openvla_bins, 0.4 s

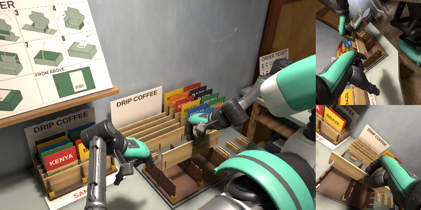R 118 122 968, -9 79 61, -57 -54 62, 0, tips 15 40 124, 23 54 125, 6 54 125, -10 42 56, -22 42 51. L -63 195 833, -11 76 63, -82 29 -50, 72, tips 15 12 123, 15 -105 124, 6 -44 75, -10 -40 66, -21 -39 59. Base. Camera 784, 2 -85 -52

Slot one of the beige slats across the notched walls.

134 139 124 128 127 128 1 128 128 128 128 128 128 128 128 128 128 128 128 128 128 128 128 128 128 128 128 128 190 128 128 128 128 128 128 128 128 128 128 128 128 128 128 128 128 128 128
